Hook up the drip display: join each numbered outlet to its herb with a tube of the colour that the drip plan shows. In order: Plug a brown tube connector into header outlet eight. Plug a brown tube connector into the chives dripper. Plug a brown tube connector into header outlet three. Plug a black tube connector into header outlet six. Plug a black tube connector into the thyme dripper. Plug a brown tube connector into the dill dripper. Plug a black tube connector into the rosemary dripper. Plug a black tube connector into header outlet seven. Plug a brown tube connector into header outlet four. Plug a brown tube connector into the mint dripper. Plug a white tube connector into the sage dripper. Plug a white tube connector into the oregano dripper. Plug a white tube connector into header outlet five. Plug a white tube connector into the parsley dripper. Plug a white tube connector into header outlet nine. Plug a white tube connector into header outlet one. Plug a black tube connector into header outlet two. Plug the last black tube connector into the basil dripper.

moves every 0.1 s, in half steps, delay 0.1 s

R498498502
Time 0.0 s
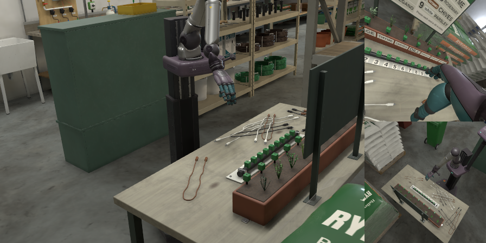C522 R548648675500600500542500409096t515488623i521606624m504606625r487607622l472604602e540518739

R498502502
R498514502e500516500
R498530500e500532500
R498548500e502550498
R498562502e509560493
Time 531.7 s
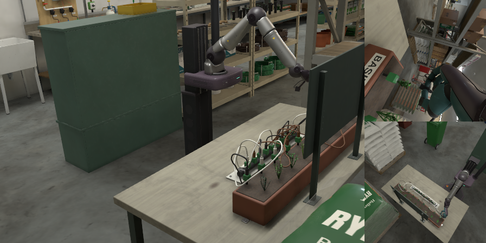C522 R688661700543544421588500548000t518536606i518557607m507545562r490543556l478542551e596568763

R496548500494500498500
R498540500
R498530500
R498518500500500500500
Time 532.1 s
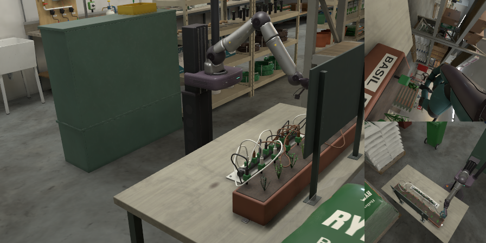C522 R688669699543541420588501548000t518536606i518557607m507545562r490543556l478542551e602574762

hold
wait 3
Rt501515492
hold
hold
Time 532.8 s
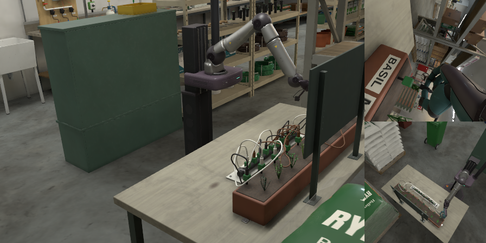C522 R688671699543541420588501548000t518536606i518557607m507545562r490543556l478542551e603575762

hold
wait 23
Rt500515492i504483487
hold
hold
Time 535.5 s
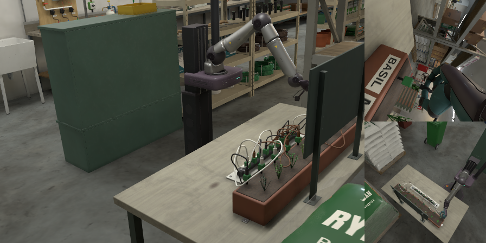C522 R688671699543541420588501548000t518536606i519557607m507545562r490543556l478542551e603575762

hold
hold
hold
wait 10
R498504500489500493500
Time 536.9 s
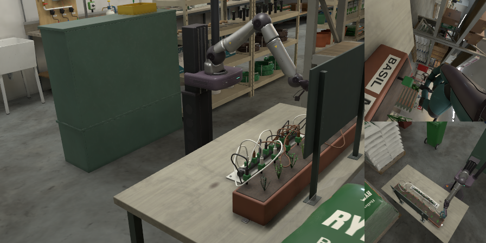C522 R688671699543541420588501548000t518536606i519557607m507545562r490543556l478542551e603575762

R500510500477500486500
R498514500477500486500
R498512500
R496508498
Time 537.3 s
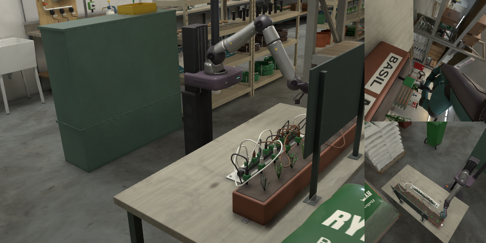C522 R689672699545532417588500548000t518536606i519557607m507545562r490543556l478542551e606579762

R496510500
R498510500
R498510500
hold
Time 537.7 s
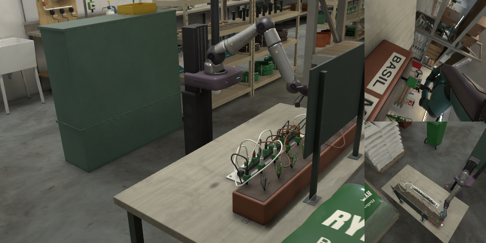C522 R689673699546529416588500548000t517536606i519557607m507545562r490543556l478542551e607581762

hold
hold
hold
hold
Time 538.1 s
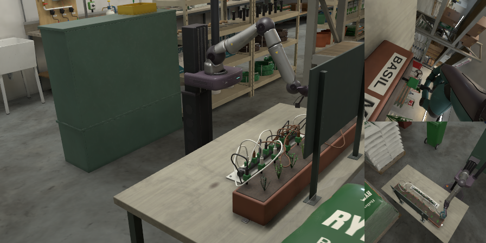C522 R689674699546528416588500548000t517536606i519557607m507545562r490543556l478542551e608581762

hold
R496508500
R494514500
R494520500
R494522500502500498500
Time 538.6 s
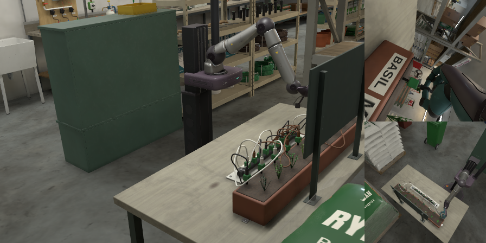C522 R689674699546528416588500548000t516536606i519557607m507545562r490543556l478542551e608582762

R494522500
R492520499t503514494
hold
R492516501
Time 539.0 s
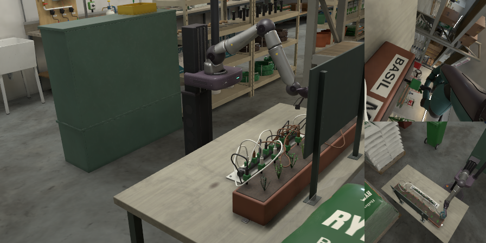C522 R689675699546528416588498548000t514536605i519557607m507545562r490543556l478542551e608583761

R492514501500500500500
hold
hold
hold
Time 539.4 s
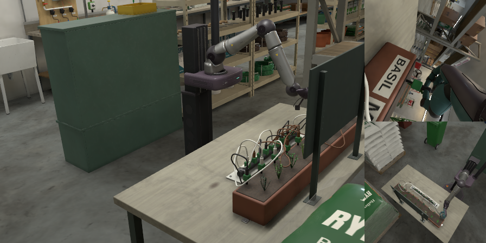C522 R689676699546528416588498548000t515536605i519557607m507545562r490543556l478542551e608584761

R492506503
R492500503t504511495i503486490
Rt501504498i501495497
Rt500499500i500501500
Rt499496502i499503500
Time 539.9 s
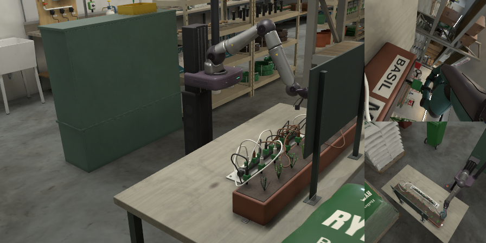C522 R688676699546528416588498548000t515536606i519558608m507545562r490543556l478542551e608583761

Rt499495501i499504499
hold
Rt501499499i500503500m500500501r500499501l500500501
Rt502499499m500499505r500498504l500498504
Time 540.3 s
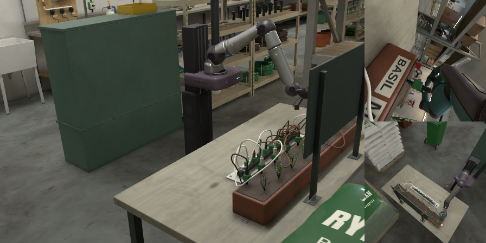C522 R688677699546529416588498548007t514531607i518562607m507545562r490543556l478542551e608583761

R498498502m500498507l500499503
R491496511t502499500m500498508r500498506l500499504
R484494527m500500506r500499504
R472484546m500500505r500500504l501498504
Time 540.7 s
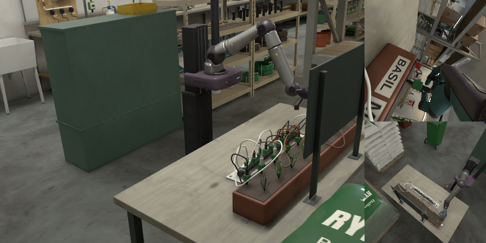C522 R688676700546529416588498548008t516530606i518563608m507543569r490541560l478541554e608583761

R465468557r500500503
R463436561l501499503
R463406561r500500502
R460390569
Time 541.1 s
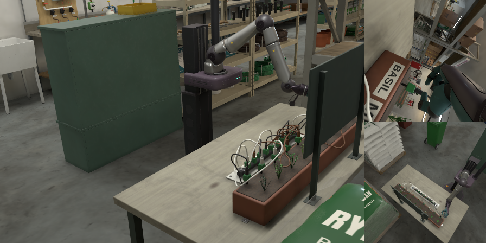C522 R683672708546529416588498548008t517530606i518563608m507543574r490540565l479539558e606576766

R453392578t500494500i499506500r500500501l500500501
R448398590t498482505i497518504
R444404596t498483512i497525516
R444408598t498477517i498525517
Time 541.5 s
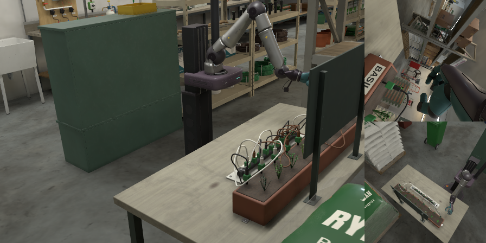C522 R677655720546528416588498548018t517524607i517570609m507543574r490541566l479539560e597560777

R442410598t502482513
R446416592t500487506i500506503
R451426582i500501500
R465450555
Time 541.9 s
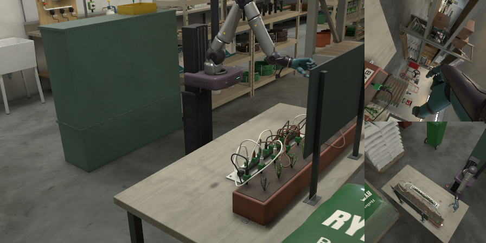C522 R668640736546528416588498548055t517499625i515596626m507543574r490541566l478539560e582547789

R480472528
R491490509
hold
hold
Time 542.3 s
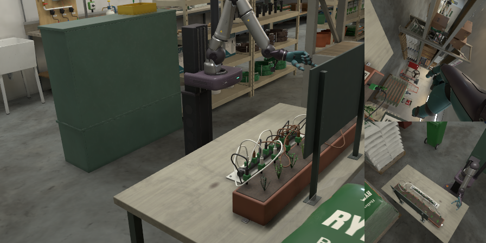C522 R664634743546529416588498548056t515498625i515596625m507543574r490541566l478539560e574543795

hold
hold
hold
hold
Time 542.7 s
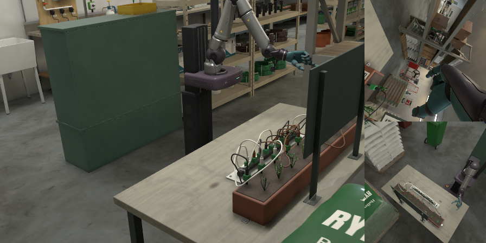C522 R664634743546529416588498548056t515498625i515596625m507543574r490541566l478539560e573543795

hold
hold
hold
hold
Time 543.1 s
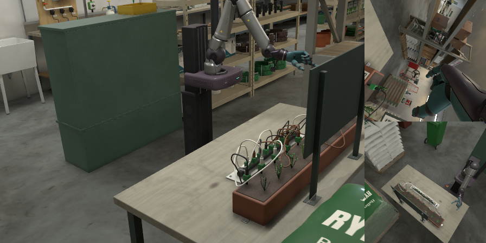C522 R664634743546529416588498548056t515498625i515596625m507543574r490541566l478539560e573543795

done
